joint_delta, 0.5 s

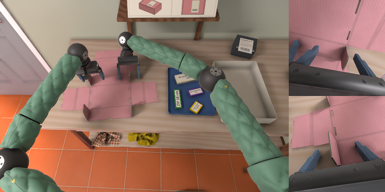R joints 87 8 -87 49 123 -112 62, 887 56 17, -65 18 -74, 25 97 2, 100. L joints 95 41 -89 83 94 -91 28, 912 253 64, 4 -6 -100, 25 97 -5, 100. Torso joints 451. Base. Camera 246 154 856, 50 -14 -86, -33 -94 -3

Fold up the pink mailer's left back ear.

R507499497503498495513501 L500660504738383632586500 B500500500
